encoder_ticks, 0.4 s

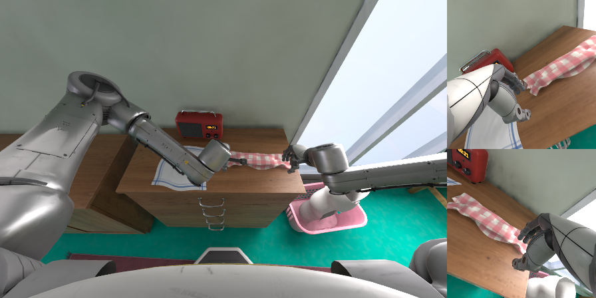R joints 65 81 -108 137 9 -56 109, 500 -288 973, 0 5 -100, 100 -3 0, 46, tips 13 19 134, 25 81 135, 7 82 135, -11 83 131. L joints 84 34 -111 128 28 -79 129, 509 -12 973, -1 -5 -100, -100 4 1, 46, tips 14 -20 134, 24 -82 135, 6 -82 135, -12 -82 131. Torso joints 832. Base. Head 0 50. Camera 137 -6 1530, 63 0 -77, 0 -100 0
2783,2967,820,3605,2148,1407,3290,46,13,19,134,25,81,135,7,82,135,-11,83,131,3003,2433,790,3507,2368,1149,3519,46,14,-20,134,24,-82,135,6,-82,135,-12,-82,131,832,0,0,2048,2048,2621

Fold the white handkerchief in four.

2782,2966,821,3593,2151,1420,3287,47,14,19,134,25,82,136,7,83,135,-11,83,132,3004,2428,792,3495,2374,1155,3514,46,14,-20,134,24,-82,135,6,-82,135,-12,-82,131,832,-73,67,2042,2048,2621
